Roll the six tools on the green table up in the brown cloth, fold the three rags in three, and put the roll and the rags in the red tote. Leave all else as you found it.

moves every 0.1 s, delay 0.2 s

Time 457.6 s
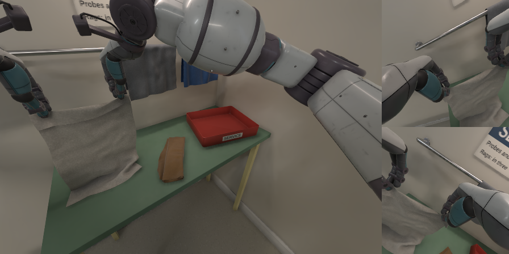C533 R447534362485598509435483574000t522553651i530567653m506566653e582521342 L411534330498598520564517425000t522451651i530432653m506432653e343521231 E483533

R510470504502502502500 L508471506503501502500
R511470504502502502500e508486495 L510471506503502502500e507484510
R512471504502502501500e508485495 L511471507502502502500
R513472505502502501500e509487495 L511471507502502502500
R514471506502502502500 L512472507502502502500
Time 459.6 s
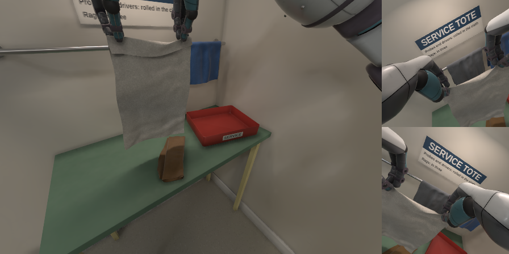C533 R502497381482596521452472583000t522553651i530567653m506566653e619513325 L461497357496596529548527417000t522451651i530432653m506432653e378493273 E483533

R542496515500504500500e523505486 L539496520501504500500e530493522
R542497515500504500500e521506486 L539497519501504500500e531493521
R542496515500503500500e520505487 L539496519501503500500e530494519
R541496515500503500500e518505487 L538497519500503500500e532494519
R539496515500503499500e516504488 L537497518500503500500e531496518
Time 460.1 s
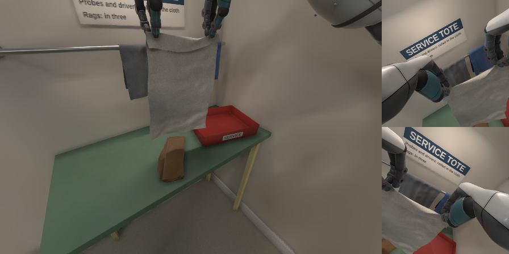C533 R522495388483596522457472586000t522553651i530567653m506566653e629516319 L479496366499596530543527414000t522451651i530432653m506432653e390489282 E483533

R537498514499504499500e514504489 L535498517500503499500e529497516
R534499512e513504490 L533499516500503499500e526498513
R532500511499503500500e512504490 L530500515500503499500e526498512
R530500510499503499500 L528501513500503500500e524499511
R529501509499503499500 L527501512500503500500e523499510
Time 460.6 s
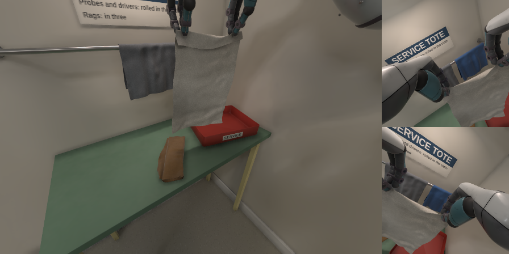C533 R543494396484596522462474588000t522553651i530567653m506566653e638518312 L499494376501596528539526411000t522451651i530432653m506432653e410487293 E483533

R527501509499502499500 L526501512499502499500e522500509
R526502509499502499500 L525502512499502499500
R526502509499502499500 L525502512499502499500
R526502509499502499500 L525503512499502499500
R526502508498502499500 L524502511499502499500
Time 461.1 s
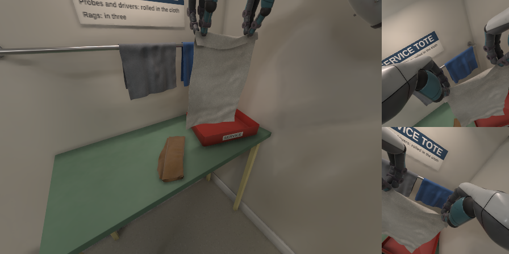C533 R557495400487597521465476590000t522553651i530567653m506566653e642520308 L513495382502597526535523409000t522451651i530432653m506432653e422487298 E483533

R524503508498502499500 L523503510499502499500e520501506
R522504507499502500500 L520504509500502499500e518500505
R518505506499502499500 L517505508500502499500e514501504
R514507504499502499500 L514507506499502500500
R509509503499501499500 L510509504499501500500
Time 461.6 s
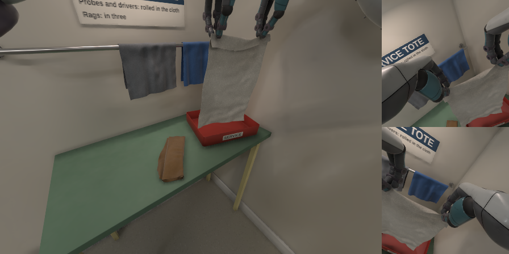C533 R569497404488598518467478592000t522553651i530567653m506566653e645521306 L524497387505597524532521408000t522451651i530432653m506432653e431487300 E483533

R506511501 L506512502499500499500
R504512500499500500500 L503512500499500499500
R502512499498500500500 L501511499
R500511499 L500510499499500499500
R500508499499500499500 L500510500
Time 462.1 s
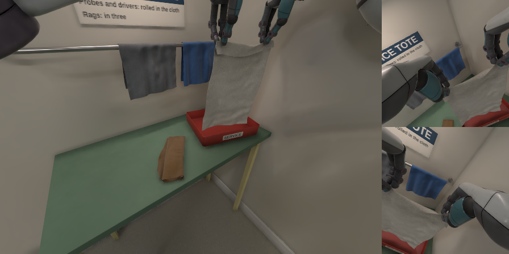C533 R573502405489598516468481593000t522553651i530567653m506566653e647524304 L528502388505597522531519407000t522451651i530432653m506432653e435490303 E483533

R500507500 L499508500499500500500
R500505500 L500505500
R500504500 L500503499
hold
hold
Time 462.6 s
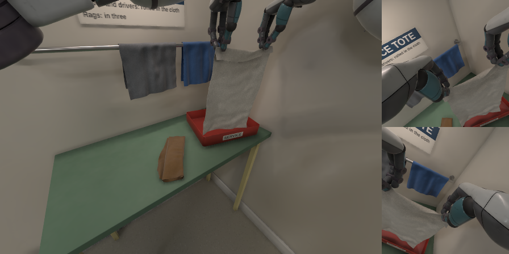C533 R573506404490598515468482593000t522553651i530567653m506566653e648525303 L528506388506598520531518407000t522451651i530432653m506432653e434492303 E483533

hold
hold
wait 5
L500501500
hold
R500501500 L500502500
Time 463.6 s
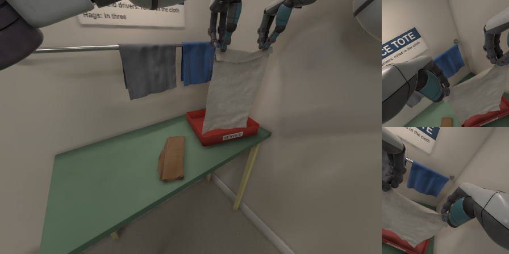C533 R573506404490598515468482593000t522553651i530567653m506566653e648525303 L528506388506598520531518407000t522451651i530432653m506432653e434492304 E483533

R501501499e502496497 L501503500
R501501499e502496497 L501505500
R501501499e501500499 L501505500
R501502500e501502499 L500505500
L500504500
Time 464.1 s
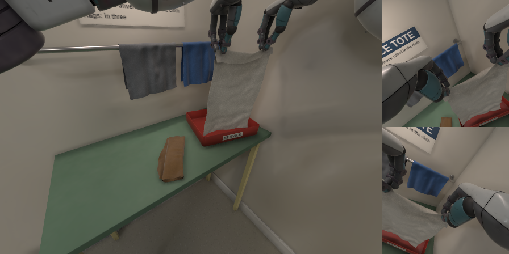C533 R573506404490598515468482593000t522553651i530567653m506566653e649524303 L528508388506598520531518407000t522451651i530432653m506432653e434493304 E483533

R501501500 L501505500
R500502499 L501505499
R501503499 L501506499e498501500
R501504500 L500506500e498500500
R500505500 L500506500e498501500
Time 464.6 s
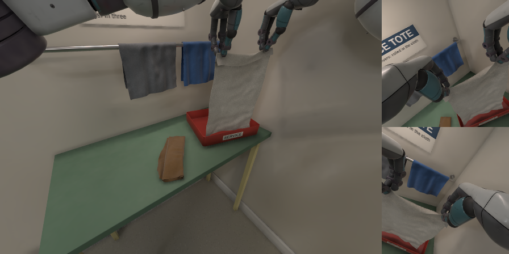C533 R574508404490598515468482593000t522553651i530567653m506566653e649525302 L528511388506598520531518407000t522451651i530432653m506432653e433494304 E483533

R500506500 L500508500
R500507500 L500508500
R500507500 L500507500
R500508500 L500507500
R500508500 L500508500
